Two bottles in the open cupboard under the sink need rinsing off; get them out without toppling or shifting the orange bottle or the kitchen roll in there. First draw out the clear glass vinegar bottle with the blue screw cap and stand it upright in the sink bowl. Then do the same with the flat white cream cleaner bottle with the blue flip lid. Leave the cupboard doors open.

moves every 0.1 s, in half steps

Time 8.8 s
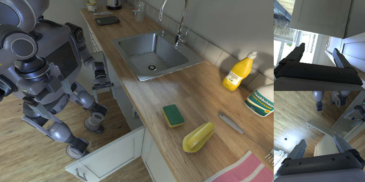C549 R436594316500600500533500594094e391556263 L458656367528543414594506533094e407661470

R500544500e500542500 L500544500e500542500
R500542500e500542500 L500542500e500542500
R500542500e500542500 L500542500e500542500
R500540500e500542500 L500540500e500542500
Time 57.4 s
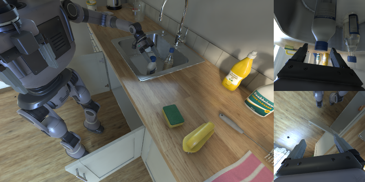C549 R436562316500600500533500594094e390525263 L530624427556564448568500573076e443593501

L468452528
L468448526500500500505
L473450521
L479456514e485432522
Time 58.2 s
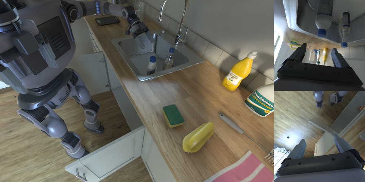C549 R436562316500600500533500594094e390525264 L519604436556564448568500573084e434578511

L492466511e494510499
L495482503
hold
hold
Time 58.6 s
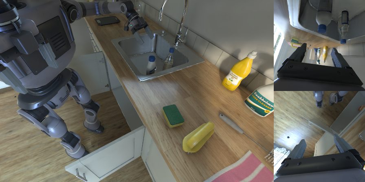C549 R436562316500600500533500594094e390525264 L518600437556564448568500573084e433579511

hold
hold
hold
L502502502
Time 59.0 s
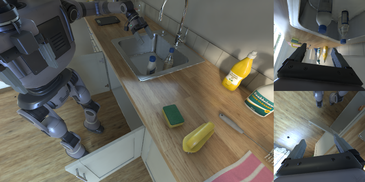C549 R436562316500600500533500594094e390525264 L518600437556564448568500573084e433579511

hold
hold
hold
hold
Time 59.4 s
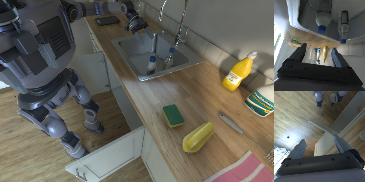C549 R436562316500600500533500594094e390525263 L518600437556564448568500573084e433580511

hold
hold
hold
hold
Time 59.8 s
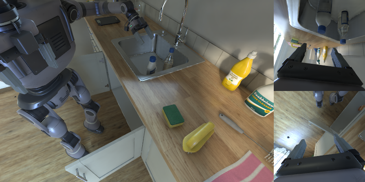C549 R436562316500600500533500594094e390525263 L518600437556564448568500573084e433580511

hold
hold
hold
hold
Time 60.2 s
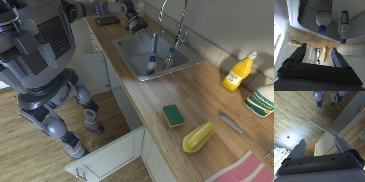C549 R436562316500600500533500594094e390525263 L518600437556564448568500573084e433580511

hold
hold
hold
hold
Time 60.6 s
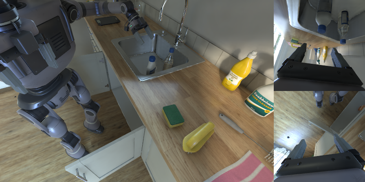C549 R436562316500600500533500594094e390525263 L518600437556564448568500573084e433580511

hold
hold
hold
hold
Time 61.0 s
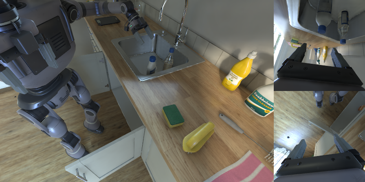C549 R436562316500600500533500594094e390525263 L518600437556564448568500573084e433580511

done
